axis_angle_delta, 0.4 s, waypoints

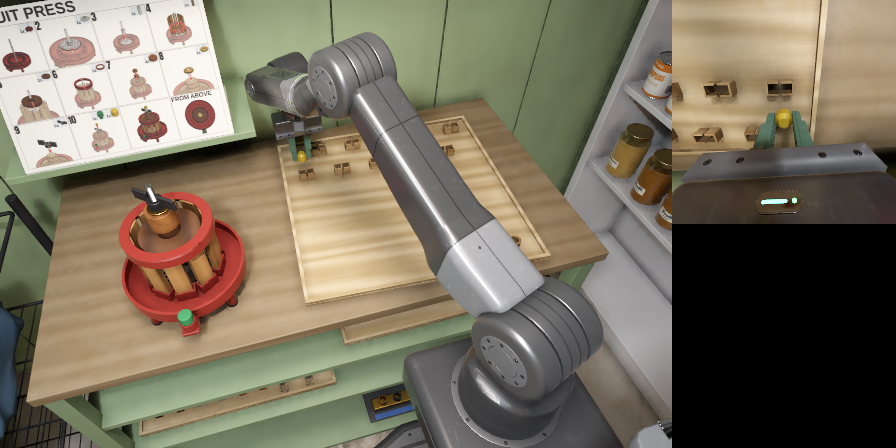R 756 172 55, 0 0 -100, 2 100 0, 23. Base. Camera -163 300 833, 64 -14 -75, -27 -96 -5

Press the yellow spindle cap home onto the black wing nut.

position: -7.0 3.9 10.0; rotation: -0.34 0.88 0.32 0.1; gripper: 0.0
base: 0.0 0.0 0.0
